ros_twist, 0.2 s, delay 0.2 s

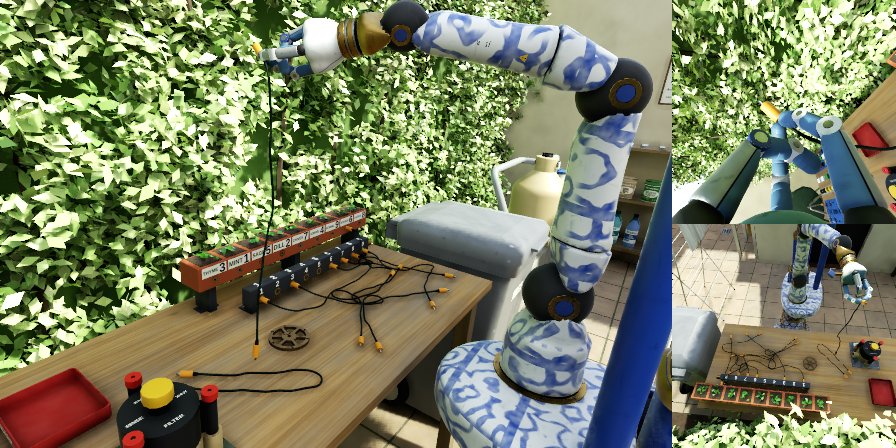R 570 204 635, 94 27 -20, -28 29 -91, 13, tips 0 29 102, 7 -2 142, -7 -3 142. Base. Camera -19 769 602, 56 -76 -32, -79 -61 4

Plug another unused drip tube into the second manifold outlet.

twist: {linear: {x: -0.029, y: -0.242, z: -0.002}, angular: {x: -0.11, y: 0.05, z: -0.44}}
gripper: {position: 0.028}
thumb: {thumb_x: 0.000, thumb_y: 0.000, thumb_z: 0.000}
index: {index_x: 0.000, index_y: 0.000, index_z: 0.000}
middle: {middle_x: 0.000, middle_y: 0.000, middle_z: 0.000}
cmd_vel: {linear: {x: 0.000, y: 0.000}, angular: {z: 0.00}}
